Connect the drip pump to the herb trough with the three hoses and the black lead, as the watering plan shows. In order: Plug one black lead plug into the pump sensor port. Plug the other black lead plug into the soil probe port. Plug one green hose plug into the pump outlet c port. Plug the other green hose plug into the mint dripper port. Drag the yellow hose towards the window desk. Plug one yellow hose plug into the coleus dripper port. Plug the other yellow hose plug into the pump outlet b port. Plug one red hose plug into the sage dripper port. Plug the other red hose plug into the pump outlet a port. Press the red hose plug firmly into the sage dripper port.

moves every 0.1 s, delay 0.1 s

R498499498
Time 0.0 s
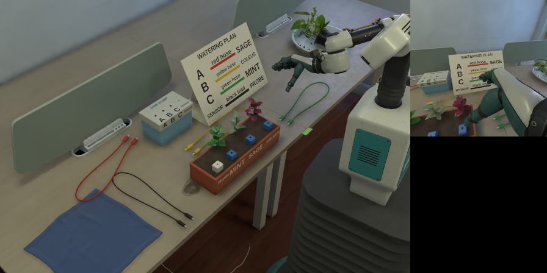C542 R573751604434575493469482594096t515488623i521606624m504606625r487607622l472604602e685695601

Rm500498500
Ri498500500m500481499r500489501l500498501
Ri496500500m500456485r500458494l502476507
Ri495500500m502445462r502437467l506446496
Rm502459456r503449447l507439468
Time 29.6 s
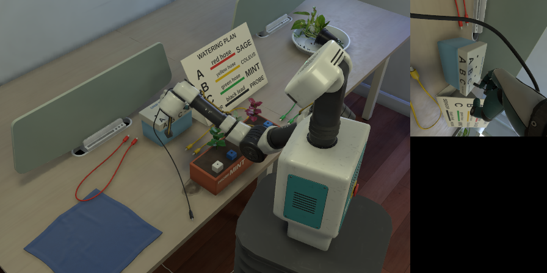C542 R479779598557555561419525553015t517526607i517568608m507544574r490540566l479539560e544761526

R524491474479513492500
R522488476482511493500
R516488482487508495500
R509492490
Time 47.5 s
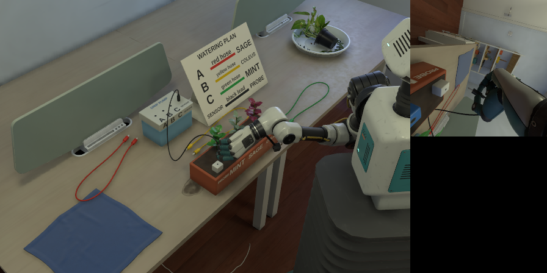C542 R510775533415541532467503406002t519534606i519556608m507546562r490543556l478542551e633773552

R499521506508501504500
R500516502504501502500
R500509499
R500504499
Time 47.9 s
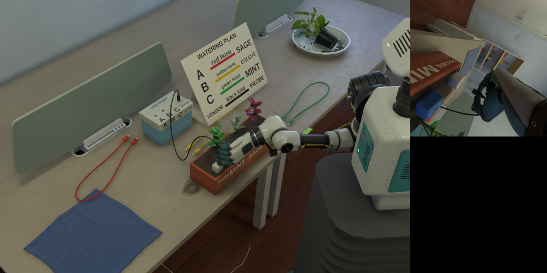C542 R510782537412530537465512407002t519534606i519556608m507546562r490543556l478542551e637774547

hold
hold
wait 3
R499499498
R498499498
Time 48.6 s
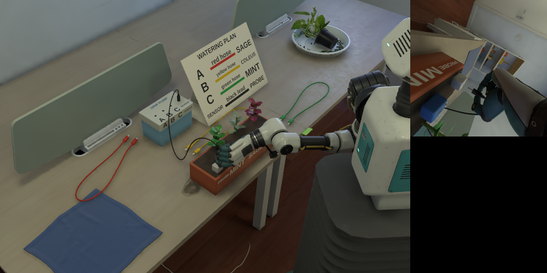C542 R510784537412530537465512407002t519534606i519556608m507546562r490543556l478542551e637775546

hold
hold
hold
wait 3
R501504499501500502500
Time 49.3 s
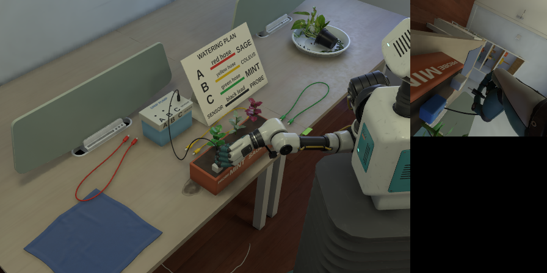C542 R509784537412530537465512407002t519534606i519556608m507546562r490543556l478542551e637775546

R501508498502500503500
R501509498502500503500
R500506498
R500505499
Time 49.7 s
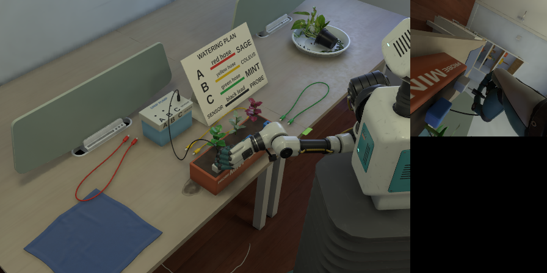C542 R510786537411526538464513407002t519534606i519556608m507546562r490543556l478542551e638776543

R500504499
R500503499
hold
hold
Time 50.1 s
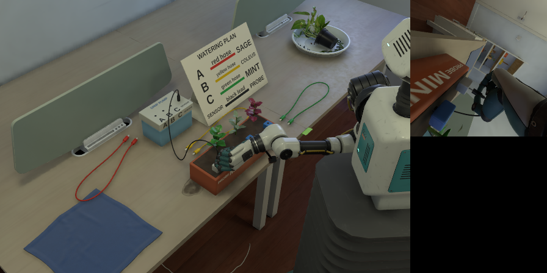C542 R510788537411526538464513407002t518534606i519556608m507546562r490543556l478542551e639776542

hold
R500504500t500507496i502490494m500499501
R500508501t501511494i503486491
R500511502t501513492i503484489
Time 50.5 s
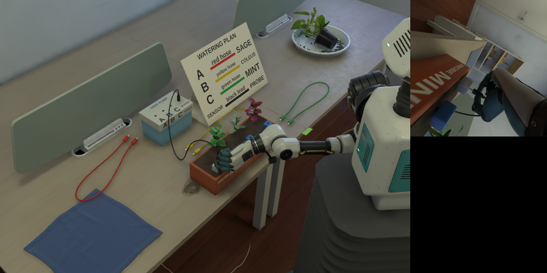C542 R510788537411526538464512407002t518534606i519556608m507545563r490543556l478542551e639776542

R500513502t502515491i504482487
R500513502t502517490i504480485
R501513502t503518489i505478483
R501511503
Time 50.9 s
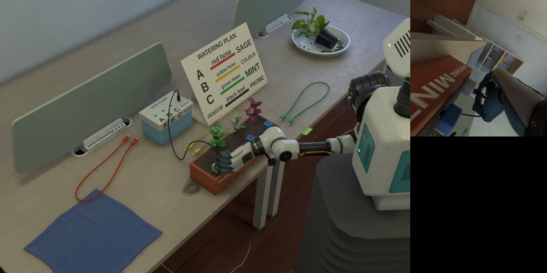C542 R510791537411526538464512407000t517535605i519556608m507545563r490543556l478542551e639776542

R501509503
Rt503519488i505479484
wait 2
R500502501t503516490i504480486
R500496499t503514492i504481488
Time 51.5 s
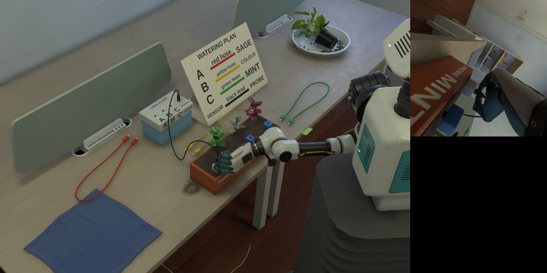C542 R510791537411525538464511407000t517536605i518557608m507545563r490543556l478542551e639776542

R500495499t503513492i504482488
Rt501512493i503483489
hold
Rt500511493i503484490
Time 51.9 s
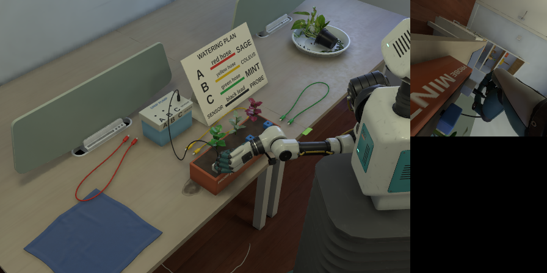C542 R510791537411527538464512407000t518535605i519556608m507545563r490543556l478542551e639776542

hold
Rt500506497i501492496
Rt500500501i500499500
Rt500498500i500502500
Rt500496501i500504500
Rt499490499i499511498m500499503r500499502l500499501
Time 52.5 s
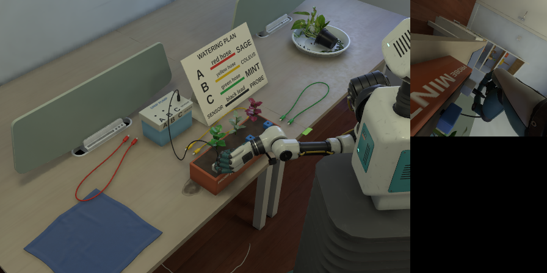C542 R510791537411527538464512407003t518533606i519559609m507545563r490543556l478542551e639776542

Rt499491500i499512498m500500506r500497503l501498505
Rt499496500i498507499m500500506r500499505l500499503
Ri499501500m499500506r500499503l501498505
R505498497m499499505r500500502l500499504
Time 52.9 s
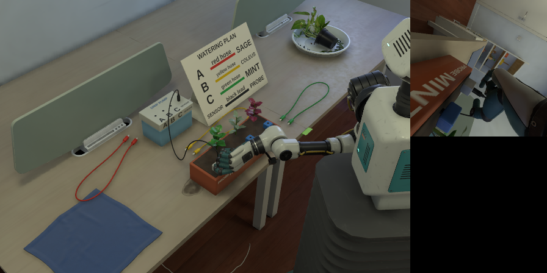C542 R510790537411526538464513407017t517525606i517570607m507544569r490541560l478541555e639776542

R514497493m500499504r500499505
R527497487
R538496482r500500504l501500501
R534484483499500501500m500500501l501500501
